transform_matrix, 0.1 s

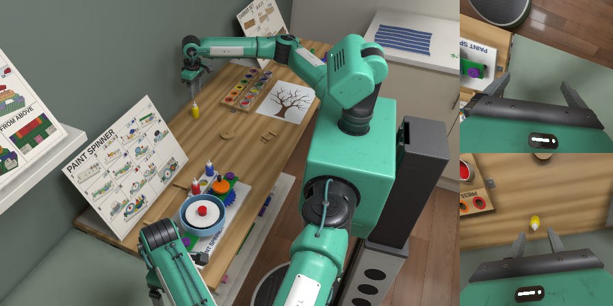R 679 -416 134, 0 0 -100, 15 99 0, 47. L 415 413 137, 0 0 -100, 0 100 0, 110. Base. Camera 117 828 1050, 23 -69 -68, -95 -31 0
right matrix: -0.989 0.148 -0.001 0.679 0.148 0.989 0.005 -0.416 0.002 0.005 -1.000 0.134; gripper: 0.047
left matrix: -1.000 0.001 -0.001 0.415 0.001 1.000 0.003 0.413 0.001 0.003 -1.000 0.137; gripper: 0.110
base: 0.000 0.000 0.000

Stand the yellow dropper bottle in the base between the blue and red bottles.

right matrix: -0.989 0.148 0.004 0.685 0.148 0.989 0.000 -0.423 -0.004 0.000 -1.000 0.128
left matrix: -1.000 0.001 -0.002 0.415 0.001 1.000 0.003 0.413 0.002 0.003 -1.000 0.137
